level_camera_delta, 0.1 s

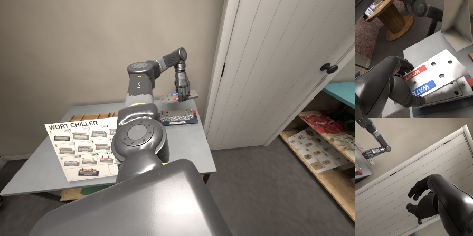R 445 119 71, 14 74 65, -40 -56 73, 14, tips 15 32 124, 24 61 126, 6 61 125, -10 40 66, -21 39 60. L -7 420 603, -9 100 -2, -25 -1 97, 69, tips 15 -5 125, 20 -89 126, 4 -89 125, -13 -89 122, -27 -87 109. Base. Head 67 44. Camera 626, -3 71 70, 100 4 0

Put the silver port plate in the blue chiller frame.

R500499500t500500500r500500500l500500500 L482541506500519500485t500466495i501517499m500512498r500504500l500500500 B500500500
